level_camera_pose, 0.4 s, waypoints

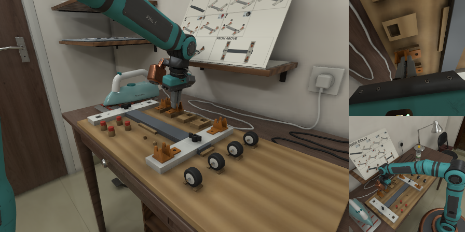R -3 262 759, -11 99 13, -74 0 -67, 4. Camera 1084, -1 38 93, 100 2 0
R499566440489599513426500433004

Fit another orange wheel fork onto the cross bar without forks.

R497551441489598513426501433000
